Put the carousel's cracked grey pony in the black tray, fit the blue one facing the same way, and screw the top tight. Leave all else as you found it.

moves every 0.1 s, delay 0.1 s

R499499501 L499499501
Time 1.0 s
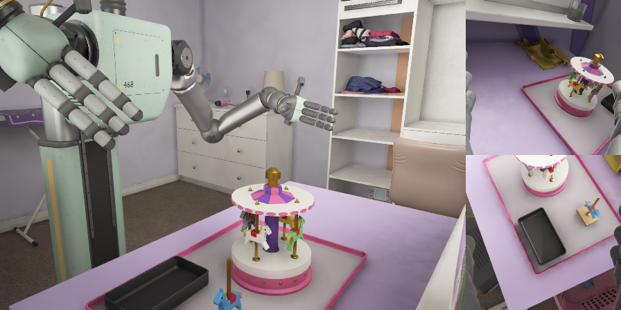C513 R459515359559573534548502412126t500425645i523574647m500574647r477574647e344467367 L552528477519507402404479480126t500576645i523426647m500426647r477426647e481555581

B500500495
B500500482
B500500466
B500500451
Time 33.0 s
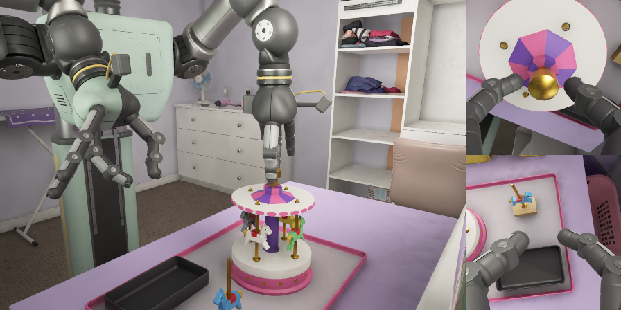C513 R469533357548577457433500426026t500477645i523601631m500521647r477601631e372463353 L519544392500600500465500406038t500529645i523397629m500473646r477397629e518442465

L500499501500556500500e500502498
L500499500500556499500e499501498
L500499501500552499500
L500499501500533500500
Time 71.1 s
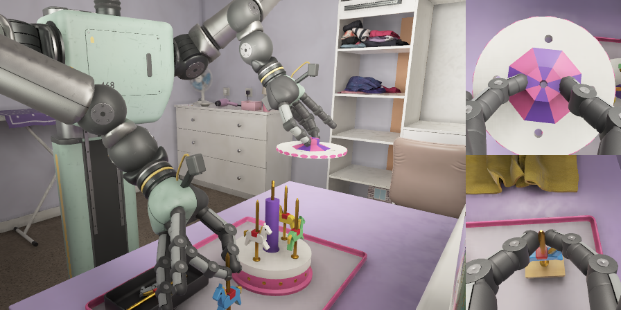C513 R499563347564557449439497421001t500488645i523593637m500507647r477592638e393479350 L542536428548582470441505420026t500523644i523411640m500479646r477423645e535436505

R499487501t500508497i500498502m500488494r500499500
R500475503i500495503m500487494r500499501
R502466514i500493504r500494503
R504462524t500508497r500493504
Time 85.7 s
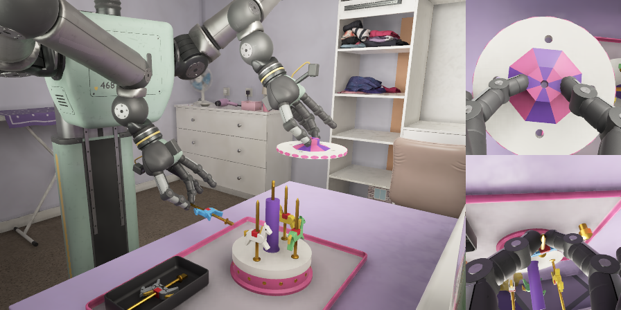C513 R476569422552585488543486589001t500490645i523578645m500508646r477579645e430477364 L542536428548582470441505420026t500524645i523411640m500480646r477423645e535436505

R493494475485483503500
R492493468481478504500
R491493466478476506500
R491493466478476507500e472490488
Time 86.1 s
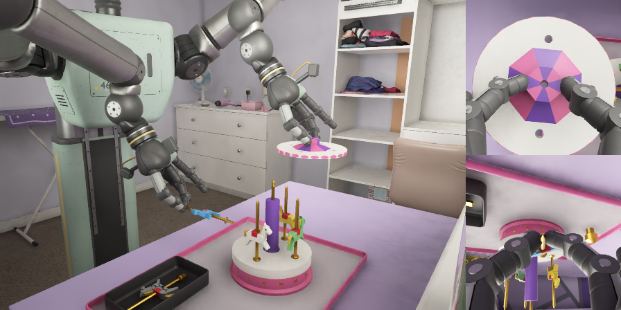C513 R474567412551584483520508598001t500490645i523578645m500508646r477579645e421474360 L542536428548582470441505420026t500524645i523411640m500480646r477423645e535436505

R492492465478476507500e469491488
R492493465478476508500e467493488
R494493466478476509500
R497493467478476509500
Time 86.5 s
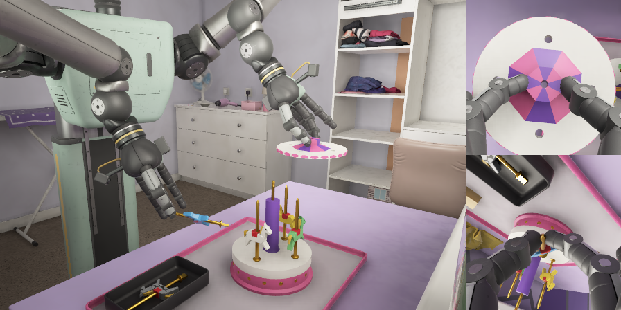C513 R470564396549583474483539591001t500490645i523578645m500508646r477579645e409470355 L542536428548582470441505420026t500524645i523411640m500480646r477423645e535436505

R500493469479476510500
R503493469479476511500
R508493470479476512500
R512493472479477512500e498493501
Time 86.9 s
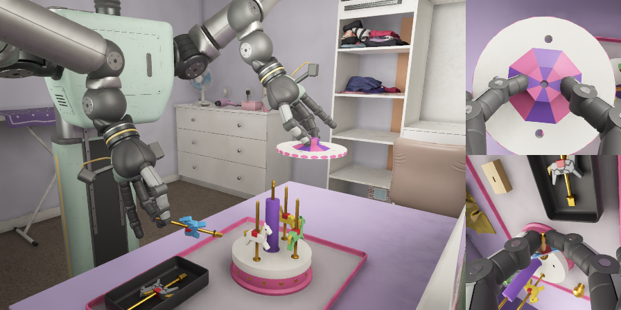C513 R470561382548581465447558562001t500490645i523578645m500508646r477579645e399469353 L542536428548582470441505420026t500524645i523411640m500480646r477423645e535436505

R516493473479477512500e502492502
R519493474479477513500
R523493474479478514500
R525494476480478515500
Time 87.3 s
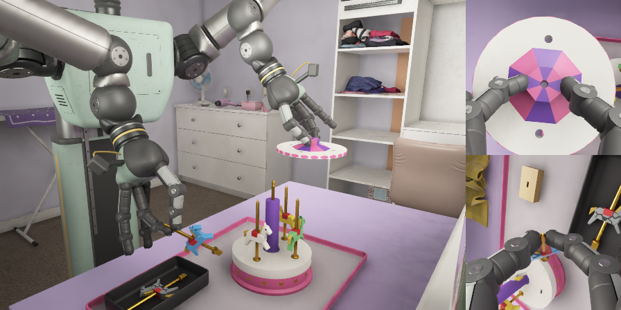C513 R477558369546578457421558520001t500490645i523578645m500508646r477579645e399466354 L542536428548582470441505420026t500524645i523411640m500480646r477423645e535436505

R525494476480478516500
R525494475481478516500e518492508
R525493475481478517500
R525493475480479517500
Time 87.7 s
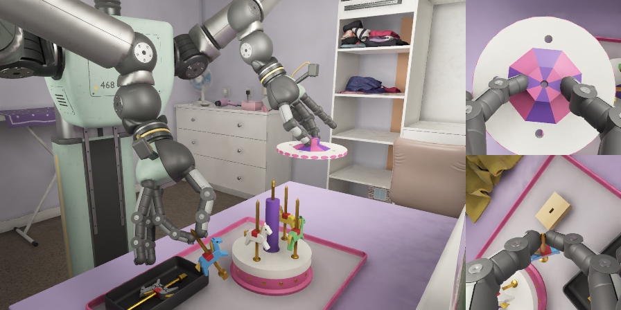C513 R488556358543574449410537478001t500490645i523578645m500508646r477579645e407463356 L542536428548582470441505420026t500524645i523411640m500480646r477423645e535436505

R524493477481480517500
R522494479484482516500
R516495484488486513500
R510497490492491508500
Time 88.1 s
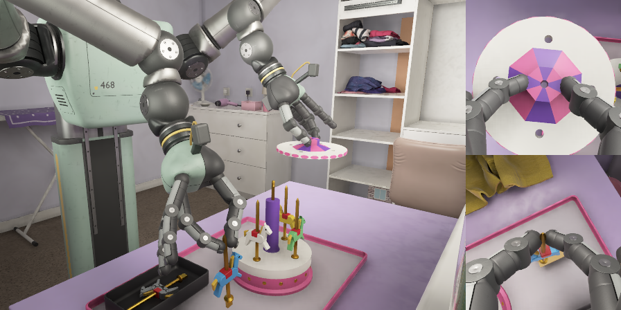C513 R499553347540570442416504446001t500490645i523578645m500508646r477579645e415460361 L542536428548582470441505420026t500524645i523411640m500480646r477423645e535436505

R504498496496496503500
hold
hold
R499499500500500500500
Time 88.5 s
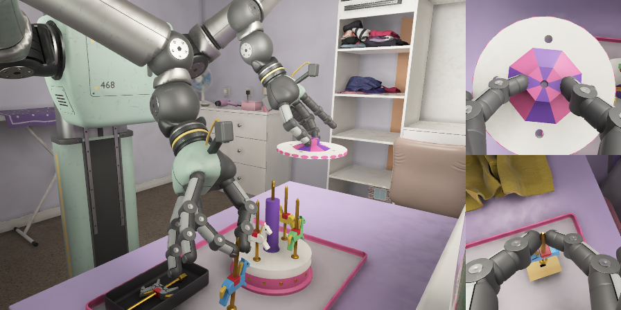C513 R502553344540569440421493440001t500490645i523578645m500508646r477579645e417459362 L542536428548582470441505420026t500524645i523411640m500480646r477423645e535436505

hold
R497501502498500499500
R494504506496499497500
R492506508495499495500e501513496
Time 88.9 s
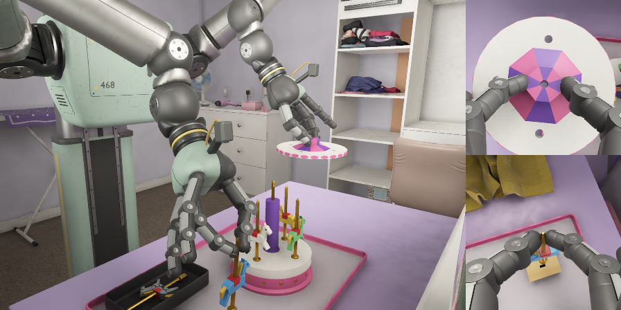C513 R502553344540568439421493440001t500490645i523578645m500508646r477579645e418459362 L542536428548582470441505420026t500524645i523411640m500480646r477423645e535436505

R492507508495500495500e500517494
R495508506497500497500e501515496
R497508503498500498500
R499506502
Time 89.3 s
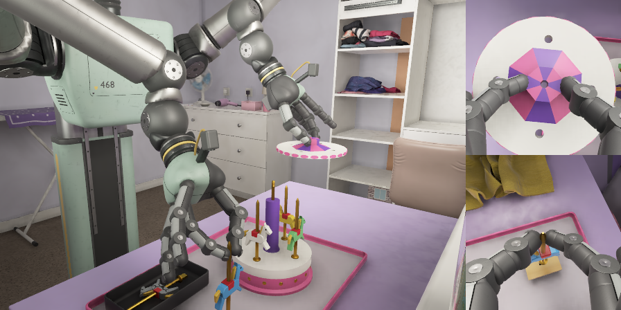C513 R499556347545562435421494439001t500490645i523578645m500508646r477579645e418465360 L542536428548582470441505420026t500524645i523411640m500480646r477423645e535436505

hold
hold
hold
R499500500
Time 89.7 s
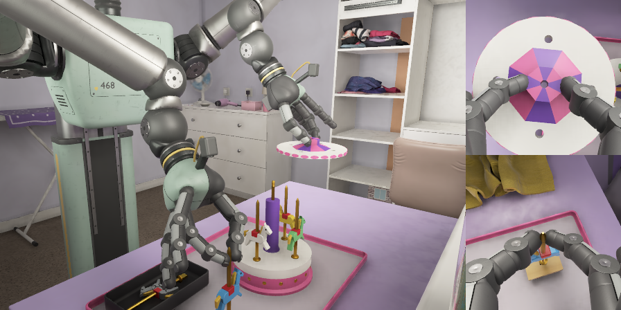C513 R499558347545561435421494439001t500490645i523578645m500508646r477579645e419466360 L542536428548582470441505420026t500524645i523411640m500480646r477423645e535436505

R499501501t500508497m500485493r500499500
R499502501
R499502501
R499503501
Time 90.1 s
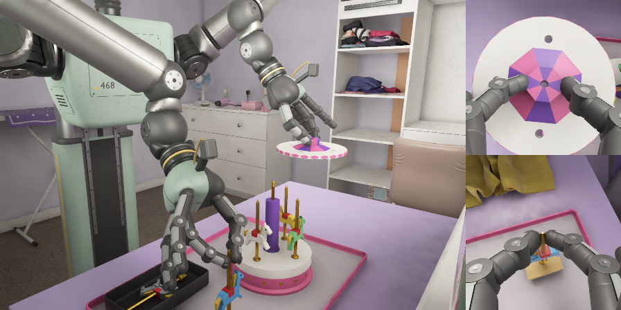C513 R499559347545561435421494439001t500489645i523578645m500508646r477578645e419467360 L542536428548582470441505420026t500524645i523411640m500480646r477423645e535436505

R499504501
R499503500
hold
hold
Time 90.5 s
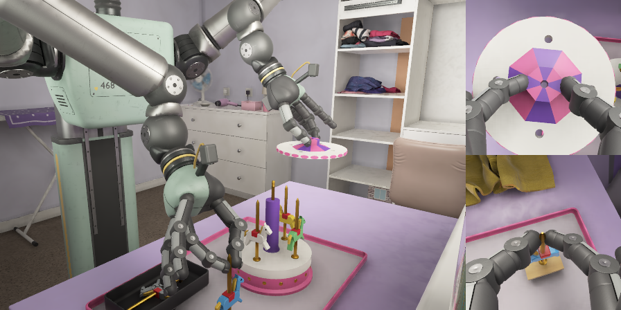C513 R499560347545561435421494439001t500489645i523578645m500508646r477578645e419468360 L542536428548582470441505420026t500524645i523411640m500480646r477423645e535436505

hold
R499502501
R499505501
R499506501
R499505501
